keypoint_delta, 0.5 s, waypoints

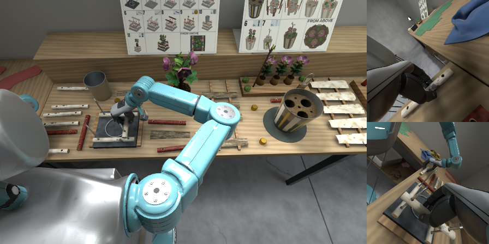R -247 683 410, -4 100 2, -100 -4 -1, 16, tips 15 29 124, 21 60 126, 4 61 125. L -615 771 316, -1 100 -3, 2 3 100, 18, tips 16 -31 125, 21 -64 126, 4 -63 126. Base. Camera 787, 0 86 51, 100 1 0

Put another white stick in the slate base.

R501547500502501501493500501t500497500i500503500m500503500 L499500501502499481503500514t500488497i500506498m500502498 B500500500
